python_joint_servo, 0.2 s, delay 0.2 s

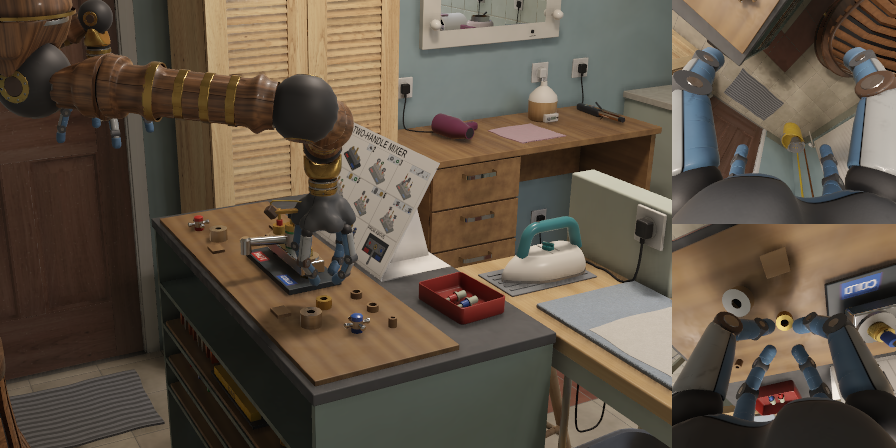R joints 40 88 -114 104 81 -68 37, 638 -160 92, 0 0 -100, 87 50 0, 42, tips 0 -31 178, 31 0 179, 0 31 178, -31 0 179. L joints -73 -66 100 143 83 -115 121, 342 486 283, 0 0 -100, 0 -100 0, 195, tips 0 110 179, 110 0 179, 0 -110 179, -110 0 179. Torso joints 455. Base. Camera -132 -1830 884, 40 85 -35, 90 -43 -1
right.servo_j([0.691, 1.530, -1.981, 1.823, 1.416, -1.182, 0.654])
right.gripper.move(0.042)
right.move_thumb(0.000, -0.031, 0.178)
right.move_index(0.031, 0.000, 0.179)
right.move_middle(0.000, 0.031, 0.178)
right.move_ring(-0.031, 0.000, 0.179)
left.servo_j([-1.267, -1.149, 1.753, 2.488, 1.441, -2.010, 2.117])
left.gripper.move(0.195)
left.move_thumb(0.000, 0.110, 0.179)
left.move_index(0.110, 0.000, 0.179)
left.move_middle(0.000, -0.110, 0.179)
left.move_ring(-0.110, 0.000, 0.179)
torso.move(0.455)
base.move(0.000, 0.000, 0.000)

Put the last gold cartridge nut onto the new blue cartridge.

right.servo_j([0.685, 1.506, -1.996, 1.805, 1.394, -1.172, 0.653])
right.move_index(0.031, -0.001, 0.179)
left.servo_j([-1.268, -1.150, 1.755, 2.488, 1.442, -2.010, 2.118])
